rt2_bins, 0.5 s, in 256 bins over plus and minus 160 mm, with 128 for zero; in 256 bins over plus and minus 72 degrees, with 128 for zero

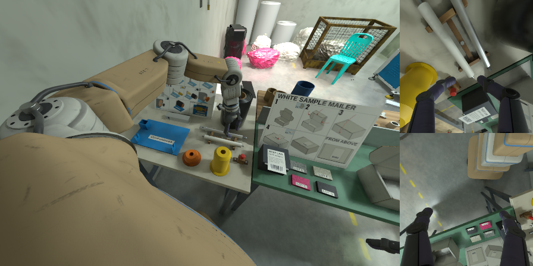R 316 -260 286, 0 0 -100, 0 100 0, 126, tips 0 -74 146, 0 74 147. L 508 244 116, 11 -20 -97, 99 -3 12, 41, tips 0 29 146, 0 -28 146. Base. Head 44 49. Camera 75 54 622, 47 46 -76, 70 -72 0

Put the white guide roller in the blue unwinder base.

0 128 128 128 128 128 128 0 128 128 128 128 128 128 112 160 108 120 135 163 170 128 128 128 128 128 128 128 128 128 128 128
